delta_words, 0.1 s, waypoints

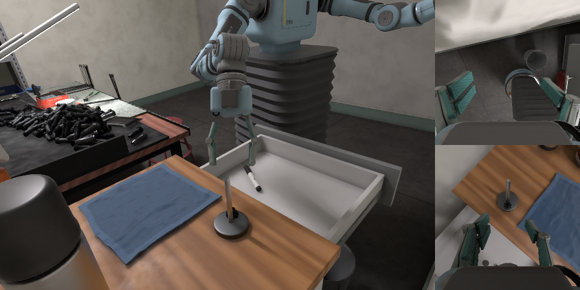R 5 280 470, -7 87 -49, -99 0 15, 70. L 713 239 799, 0 100 0, -86 0 -51, 120. Camera 511, -4 46 88, 100 9 0

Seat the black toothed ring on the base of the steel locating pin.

done
